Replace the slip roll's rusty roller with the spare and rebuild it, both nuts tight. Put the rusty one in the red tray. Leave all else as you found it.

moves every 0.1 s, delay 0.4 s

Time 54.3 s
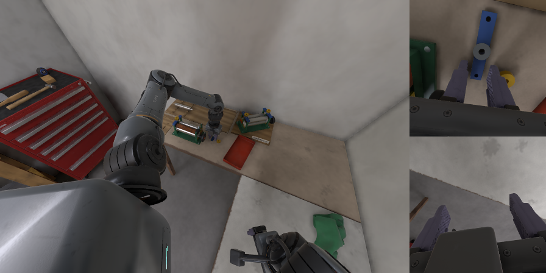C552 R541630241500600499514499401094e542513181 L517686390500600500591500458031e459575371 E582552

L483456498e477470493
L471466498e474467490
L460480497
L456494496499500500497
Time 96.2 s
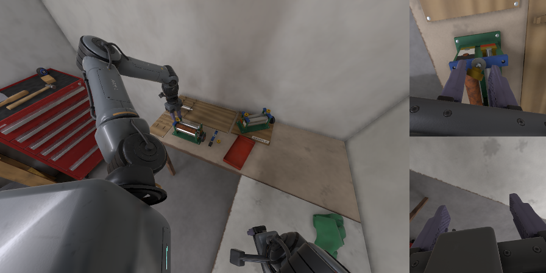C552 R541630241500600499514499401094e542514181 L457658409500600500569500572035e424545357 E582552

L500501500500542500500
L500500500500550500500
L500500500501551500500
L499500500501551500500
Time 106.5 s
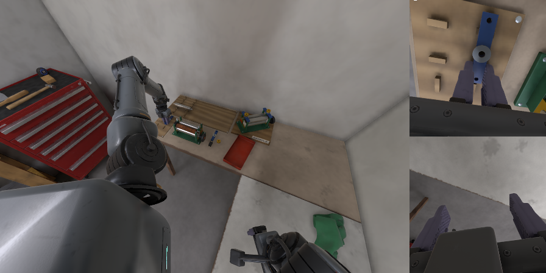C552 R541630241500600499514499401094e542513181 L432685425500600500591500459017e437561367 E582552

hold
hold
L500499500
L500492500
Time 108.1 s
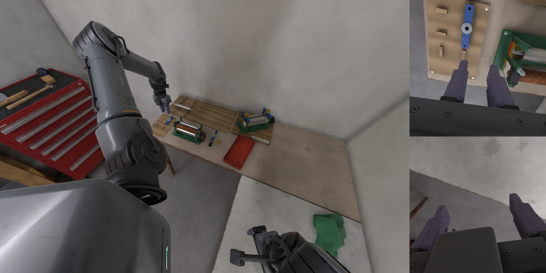C552 R541630241500600499514499401094e542513181 L440653418500600501591500458031e430537357 E582552

L507527494
L501524499
L500516500
L500508500
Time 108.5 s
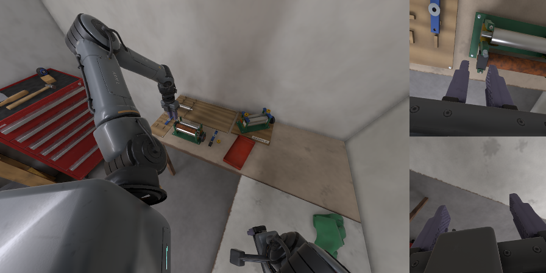C552 R541630241500600499514499401094e542513181 L454656405500600500591500459028e428533354 E582552

hold
hold
L500500500500501500472
hold
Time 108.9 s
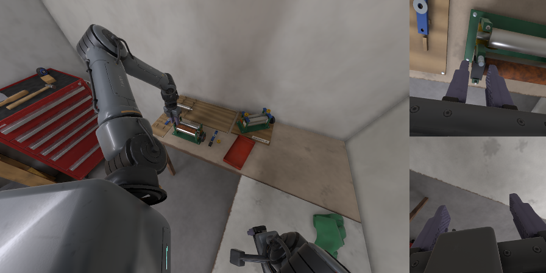C552 R541630241500600499514499401094e542513181 L455664405500600500591500459028e430539358 E582552

hold
hold
hold
hold
hold
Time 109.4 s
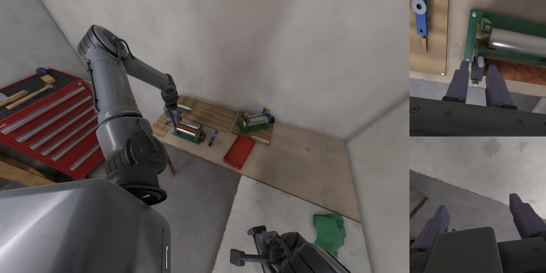C552 R541630241500600499514499401094e542513181 L455665405500600500591500458028e430540358 E582552

hold
L500491500
L500481500
L500476500
L498474501
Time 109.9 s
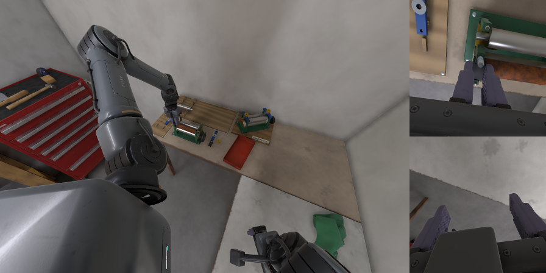C552 R541630241500600499514499401094e542513181 L455665405500600500591500458017e430540358 E582552

L494474503
L486476506
L471485512
L457495518
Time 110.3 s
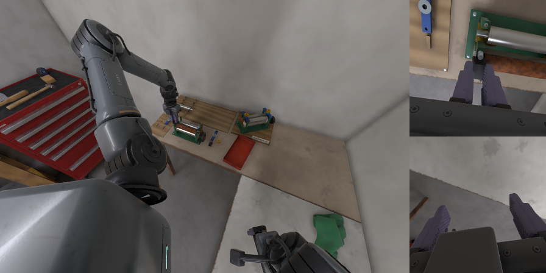C552 R541630241500600499514499401094e542513181 L455658405500600500591500458017e429535356 E582552

L452502520e493508501
L452507520
L457521518
L465534515
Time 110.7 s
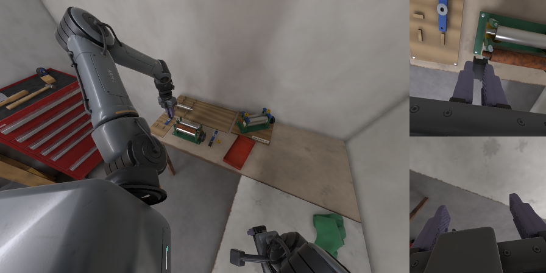C552 R541630241500600499514499401094e542513181 L447648408500600500591500458017e427530352 E582552

L480546508
L491552504
L498551501
L501544500
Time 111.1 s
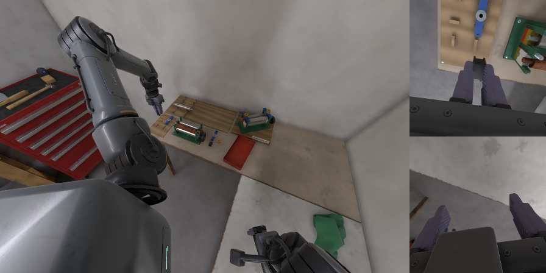C552 R541630241500600499514499401094e542513181 L427653416500600499591499458017e425536354 E582552

L501532500
L501520500
L500509500
hold
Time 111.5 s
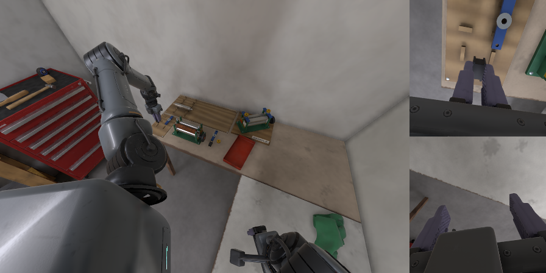C552 R541630241500600499514499401094e542513181 L421674419500600499591499458017e427551361 E582552

L500500500
hold
L500500500500500500512
hold
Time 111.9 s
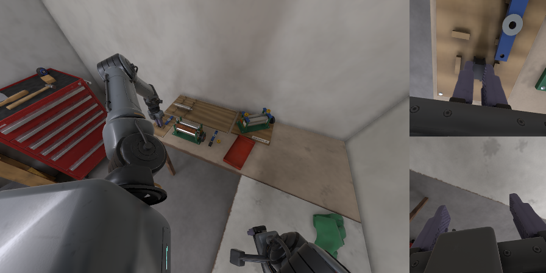C552 R541630241500600499514499401094e542513181 L421684419500600500591500458017e429559363 E582552

hold
hold
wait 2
L500499500
L500491500
